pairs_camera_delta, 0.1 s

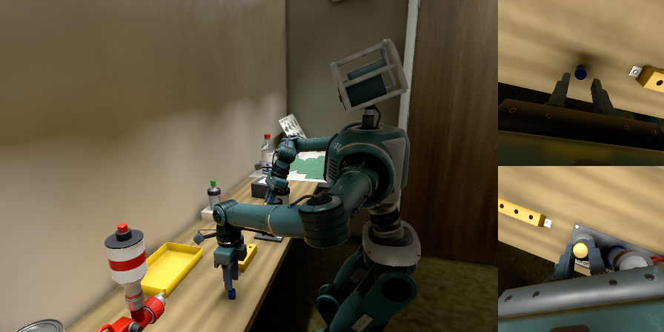R 70 150 1194, -33 93 18, -20 -26 94, 21. L -49 323 878, 4 96 28, 31 -27 91, 36. Base. Camera 606, -5 -96 -28

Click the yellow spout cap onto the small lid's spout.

R: position x=-1 y=+19 z=+6 rotation rx=+0.4 ry=+0.4 rz=-1.3 grip=-12 | L: position x=-2 y=+1 z=+0 rotation rx=-0.1 ry=+0.1 rz=-0.2 | base forward=+0 left=+0 turn_left=+0.0
